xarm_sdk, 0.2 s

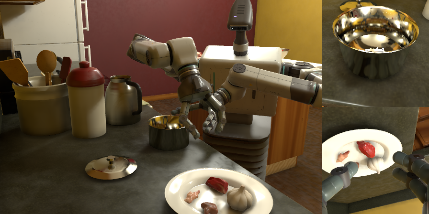R 795 -5 121, 41 42 -81, -54 83 16, 44, tips 0 -31 146, 12 30 147, -12 30 147. L 581 -114 65, 73 -57 -38, -62 -79 0, 126, tips 0 93 134, 12 -92 135, -12 -92 135. Camera 1546 141 410, -90 -33 -29, -34 94 -1
right.set_servo_cartesian([794.9, -5.4, 120.7, 168.6, 34.6, -153.6])
right.set_gripper_position(296)
right.move_thumb(0.0, -31.2, 145.6)
right.move_index(11.5, 29.8, 146.7)
right.move_middle(-11.5, 29.8, 146.7)
left.set_servo_cartesian([581.5, -114.4, 64.5, 179.9, -67.9, -38.0])
left.set_gripper_position(850)
left.move_thumb(0.0, 93.0, 133.7)
left.move_index(11.5, -91.8, 134.6)
left.move_middle(-11.5, -91.8, 134.6)

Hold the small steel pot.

right.set_servo_cartesian([833.8, 4.4, 95.0, 168.4, 35.6, -153.8])
right.set_gripper_position(299)
right.move_thumb(0.0, -31.4, 145.6)
right.move_index(11.5, 29.4, 146.7)
right.move_middle(-11.5, 29.4, 146.7)
left.set_servo_cartesian([591.5, -121.6, 47.1, 179.7, -69.6, -37.7])
left.move_thumb(0.0, 92.2, 134.0)
left.move_index(11.5, -91.9, 134.5)
left.move_middle(-11.5, -91.9, 134.5)
